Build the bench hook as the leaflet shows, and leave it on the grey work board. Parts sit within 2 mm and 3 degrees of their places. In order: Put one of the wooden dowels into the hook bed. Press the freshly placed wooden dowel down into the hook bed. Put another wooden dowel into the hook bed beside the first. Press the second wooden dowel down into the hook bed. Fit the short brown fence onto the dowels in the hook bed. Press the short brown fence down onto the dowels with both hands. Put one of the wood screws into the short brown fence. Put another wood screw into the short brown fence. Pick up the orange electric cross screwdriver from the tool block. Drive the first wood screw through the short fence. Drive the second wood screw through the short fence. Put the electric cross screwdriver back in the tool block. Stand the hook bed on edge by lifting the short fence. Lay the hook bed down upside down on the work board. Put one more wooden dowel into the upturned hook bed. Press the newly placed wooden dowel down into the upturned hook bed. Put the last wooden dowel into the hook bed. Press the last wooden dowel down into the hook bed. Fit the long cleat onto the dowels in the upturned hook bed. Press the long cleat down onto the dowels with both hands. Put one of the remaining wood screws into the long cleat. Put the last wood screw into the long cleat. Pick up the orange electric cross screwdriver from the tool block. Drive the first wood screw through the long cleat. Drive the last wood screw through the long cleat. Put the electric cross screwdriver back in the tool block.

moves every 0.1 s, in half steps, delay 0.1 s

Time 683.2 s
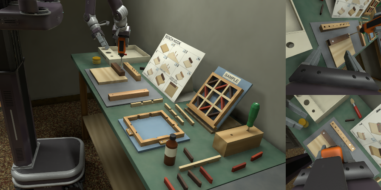C527 R477609618503587549600501492046e439501571 L449624657553572455485455412075e417514682

hold
hold
R497514496
hold
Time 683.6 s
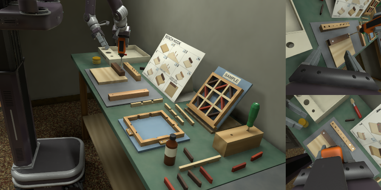C527 R477609618503587549600501492046e439502571 L449624657553572455485455412075e417514682

R496516498
hold
hold
R496516498
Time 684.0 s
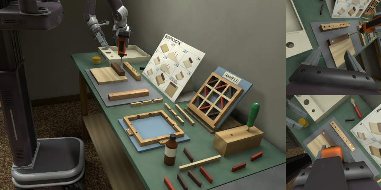C527 R477609618503587549600501492046e439502571 L449624657553572455485455412075e417514682

hold
R497516496
R497518496
hold
